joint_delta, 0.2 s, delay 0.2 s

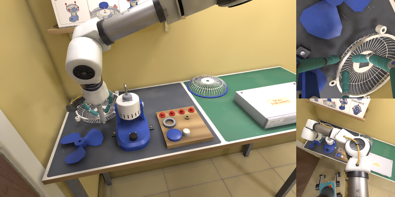R joints 78 19 -101 69 -123 63 -104, 697 -60 55, 43 -10 -90, 87 -22 44, 28, tips 0 -20 199, 18 10 200, -18 10 199. Torso joints 420. Base. Camera 182 63 454, 69 -45 -57, -59 -80 -8

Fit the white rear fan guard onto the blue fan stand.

R480489498461495475486501t500500500i500500500m500500500 B500500500
